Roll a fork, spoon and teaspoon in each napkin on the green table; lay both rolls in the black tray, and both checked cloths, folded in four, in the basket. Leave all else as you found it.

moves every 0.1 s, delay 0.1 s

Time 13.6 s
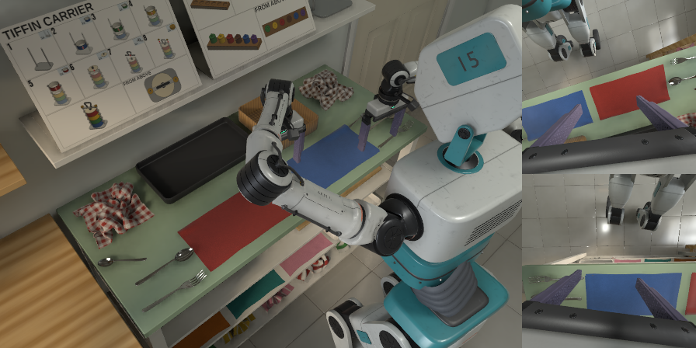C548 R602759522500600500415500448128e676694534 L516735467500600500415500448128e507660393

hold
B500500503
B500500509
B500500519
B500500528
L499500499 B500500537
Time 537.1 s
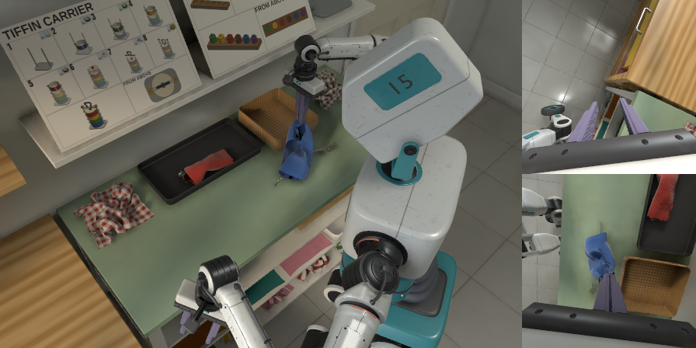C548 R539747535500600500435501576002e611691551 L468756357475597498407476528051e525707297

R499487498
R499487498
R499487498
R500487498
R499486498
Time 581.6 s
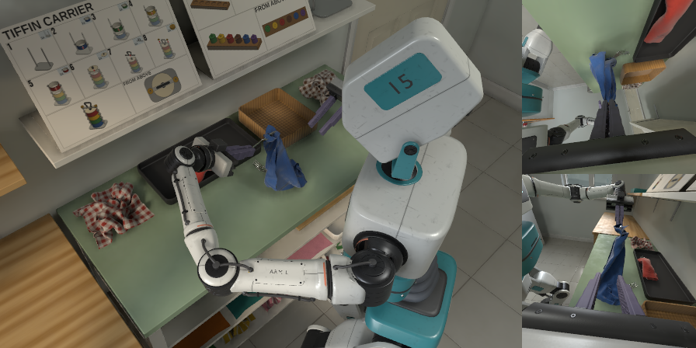C548 R548742518434547441435503576038e663723532 L499730483563547562431497573003e484712372

R487492496491502496497
R483490494488502494500
R481489493486502493500
R480489493485502493497
R479488494485502493495
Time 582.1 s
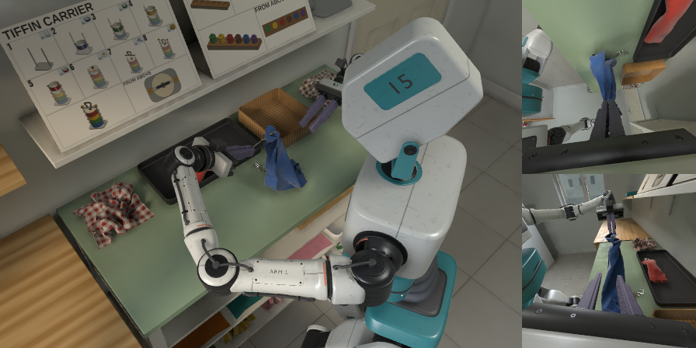C548 R540737515436540434439526575032e656717539 L499731483563547562431497573003e484712372

R479488494485502493500
R479488493485503493497
R479488493485503493500
R478487494485503493500
R479487494485502493500
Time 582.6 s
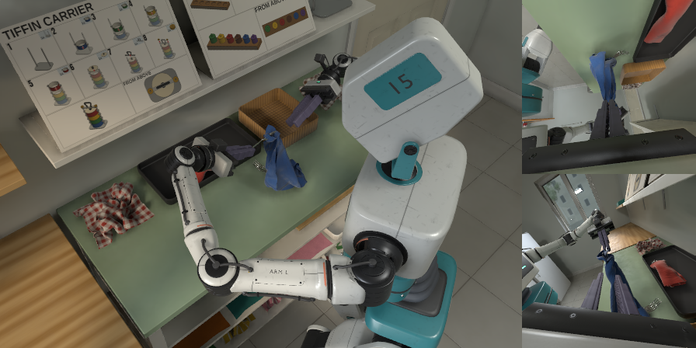C548 R528731512438528427448555565027e644708546 L499730483563547562431497573003e484712372

R480488494485502493496
R482490495487502494500
R485491496489502495500
R489493497492502496500
R493495498495501498500
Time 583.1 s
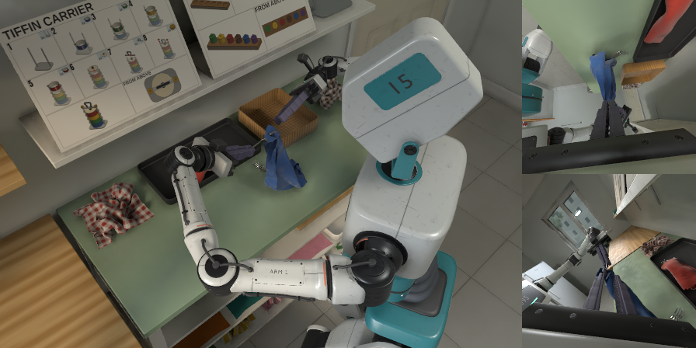C548 R518725509439517423457575551023e633702550 L499731483563547562431497573003e484712372

R497498499
hold
R500500500500500500500
R500500500
hold
R499499498
R498497497500500500496
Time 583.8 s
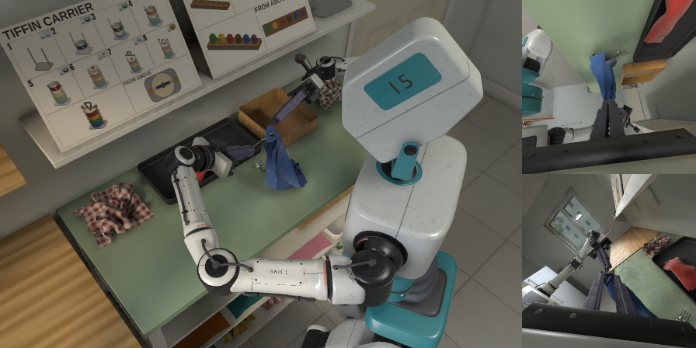C548 R517724508438516423459577548023e632702550 L499731483563547562431497573003e484712372

R496495495
R494494494500500500495
R494495492
R494497491
R493499491
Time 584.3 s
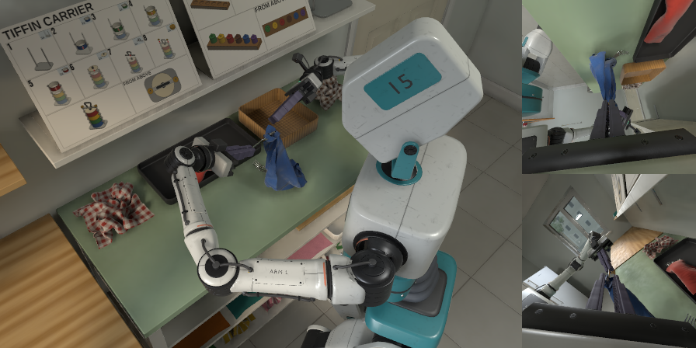C548 R514722506439516423459577548018e630701550 L499731483563547562431497573003e484712372

R492501491
R492501491
R493501491
R493502491
R493502491500500500497
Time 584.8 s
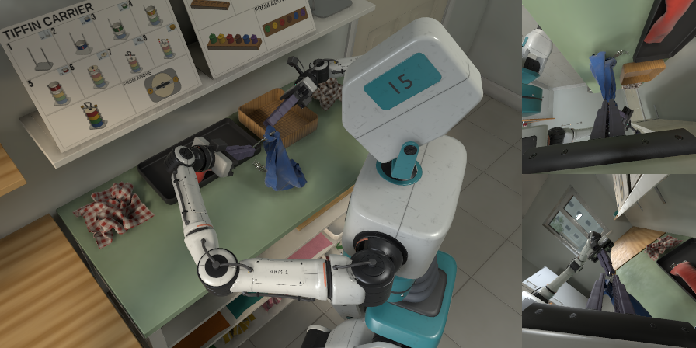C548 R510722500439516423459577548018e626699551 L499731483563547562431497573003e484712372

R494502493
R497501495
R499500498
hold
hold
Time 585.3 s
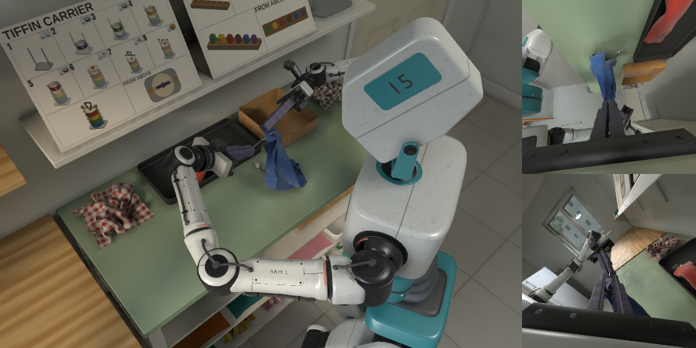C548 R508723497439516423459577548015e623699551 L499730483563547562431497573003e484712372

hold
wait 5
R500501500500500500495
R501502499500500500485
R501502499
R501501500
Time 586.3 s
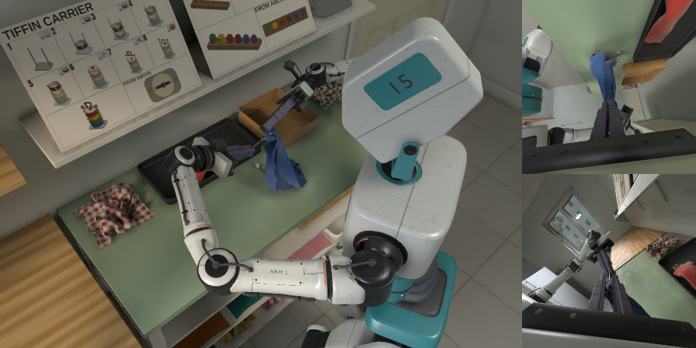C548 R508723497439516423458577548015e623699551 L499731483563547562431497573003e484712372

hold
hold
hold
hold
hold
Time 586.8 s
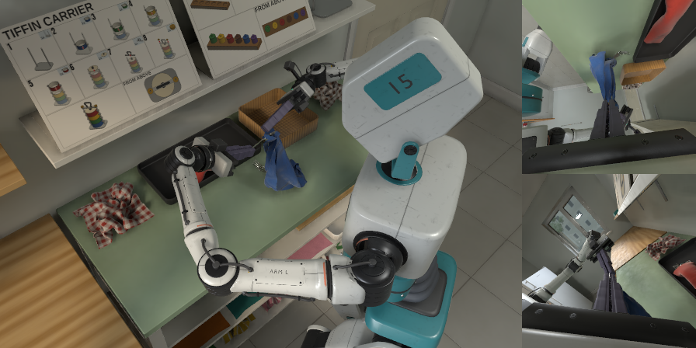C548 R508723497439515423458577548002e623699551 L499731483563547562431497573003e484712372

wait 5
R501501500
R502500501
R504500502
R505500503
R505500503
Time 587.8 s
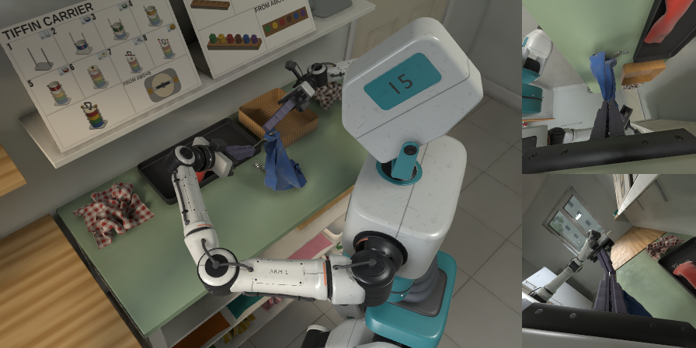C548 R509723498438515423459577548002e624699551 L499731483563547561431497573003e484712372

R505500503
R506501504
R506501505
R506501505
R507501505
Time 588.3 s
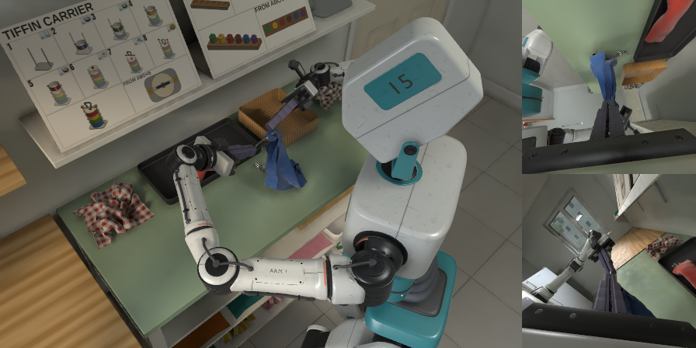C548 R511723499438515423458577548002e627700551 L500731483563547561432497573003e484712373

R508501506
R508501507
R508501508 L493499496
R509501508
R507499506
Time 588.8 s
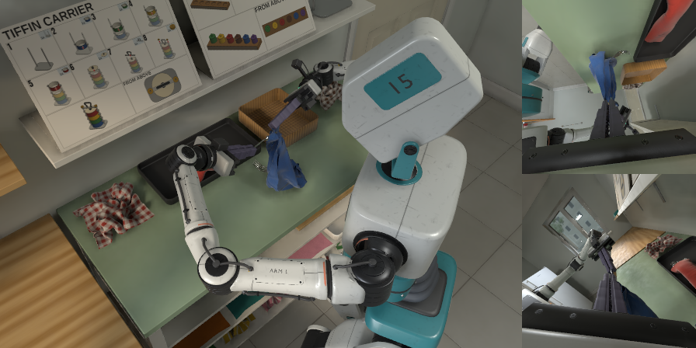C548 R514723501438515423459577548002e629701550 L499731483563547561432497573003e484712373

R506500504
R506500504
R505501504
hold
hold
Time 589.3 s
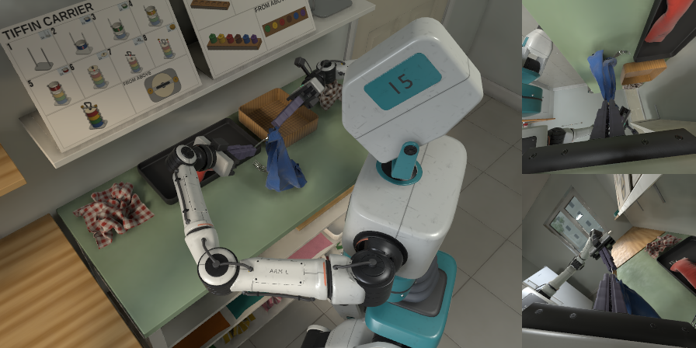C548 R516723502438515423458577548002e632702550 L499731483563547561432497573003e484712373

hold
hold
hold
hold
hold
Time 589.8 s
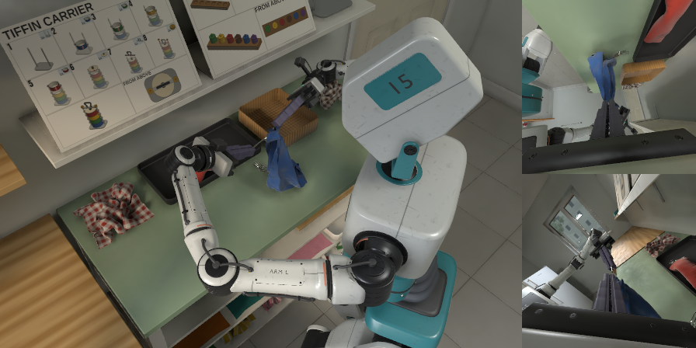C548 R516723502438516423459577548002e632702550 L499730483563547562431497573003e484712372

hold
hold
hold
hold
hold
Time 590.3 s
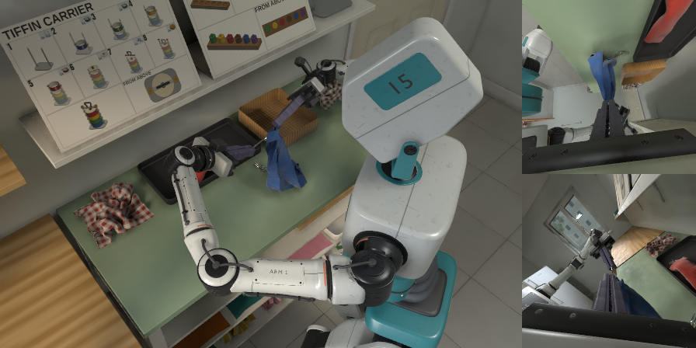C548 R516723502439516423459577548002e632702550 L499730483563547562431497573003e484712372

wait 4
R500501500
R501502500
R501504499
R501505499
R501505499
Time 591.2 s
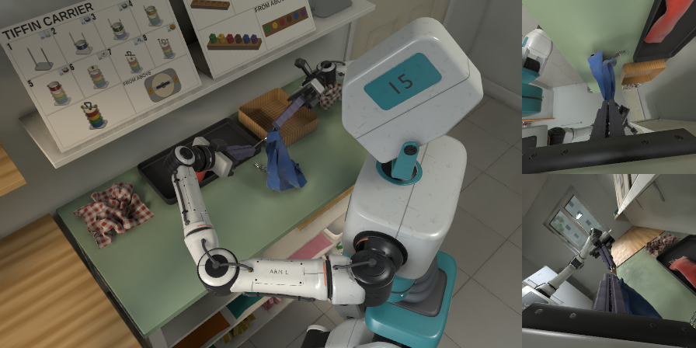C548 R516724502439515423459577548002e632702550 L499731483563547562431497573003e484712372

R501505499
R502506499
R502506500
R503505500
R503504500
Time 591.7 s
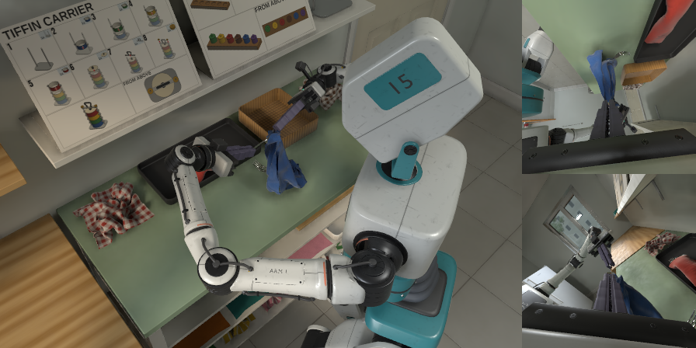C548 R517727501438515423458577548002e632703550 L499731482564548561432498573003e484712373

R504504500
R504504500
R504503500
R503502499
R502502499
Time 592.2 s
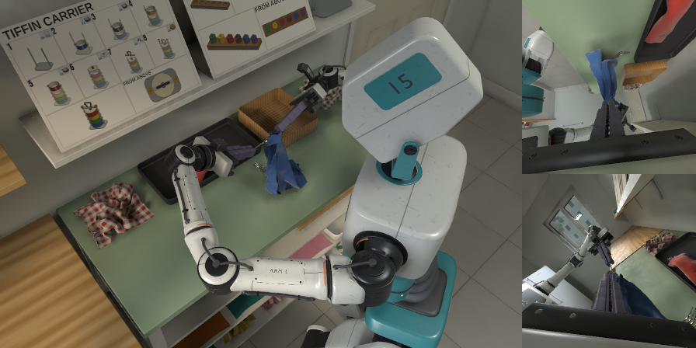C548 R518728502438515423458577548002e634704549 L499731482564548560432498573003e484712373

hold
hold
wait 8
R502501500
R503501501
R504501501
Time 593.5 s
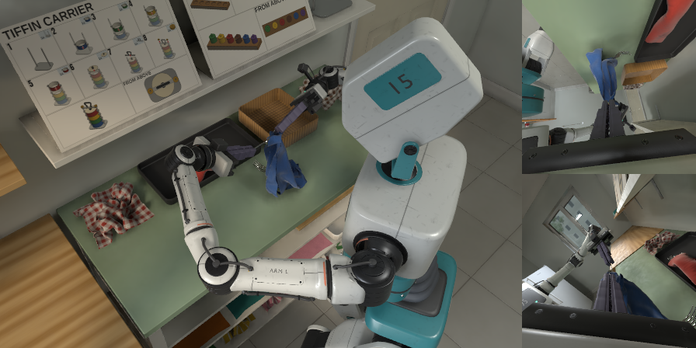C548 R519728502438515423458577548002e634704549 L499731482564548560432498574003e484712373

R505501502
R505501502
R504500502
R504501502
R505501502
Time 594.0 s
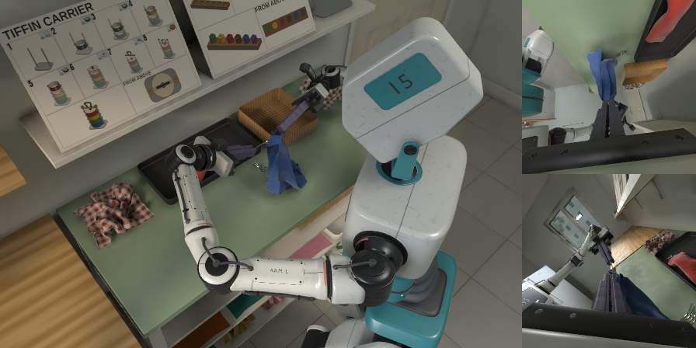C548 R520728502438515423458577548002e636705549 L499731483564547560432498574003e484712373

R505501502
R505501502
R504501502
hold
hold
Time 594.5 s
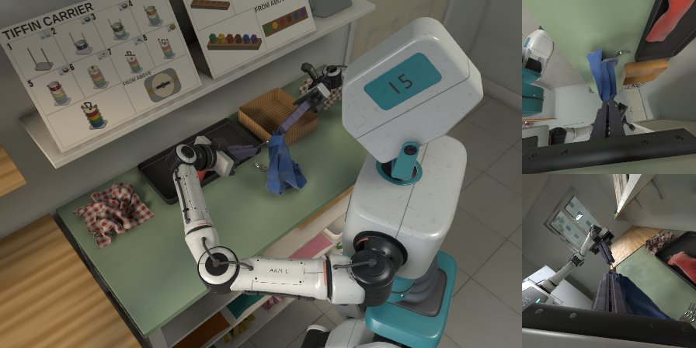C548 R521728503438515423458577548002e637705549 L500731483564547560433498574003e484712373

hold
hold
hold
hold
hold
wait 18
